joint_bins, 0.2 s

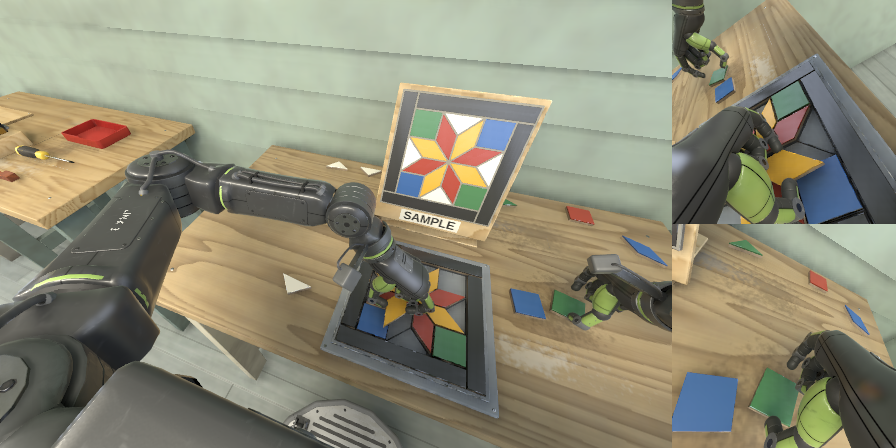R joints 106 77 -119 124 50 -58 79, 451 -326 23, 4 12 -99, 96 -29 1, 38, tips 15 11 113, 15 83 114, 7 44 74, -10 40 66, -21 39 60. L joints 81 35 -90 119 90 -53 -2, 327 -13 25, -12 1 -99, -6 100 1, 19, tips 17 -23 107, 17 -69 108, 7 -45 63, -10 -42 56, -22 -42 51. Torso joints 348. Base. Camera 97 24 476, 64 23 -73, 33 -94 0

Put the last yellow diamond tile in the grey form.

128 128 128 128 128 128 128 101 128 128 128 128 128 128 128 128 128 128 128 128 128 128 128 127 121 128 127 130 127 121 11 128 128 128 128 128 128 128 128 128 128 128 128 128 128 128 128 128 128 128
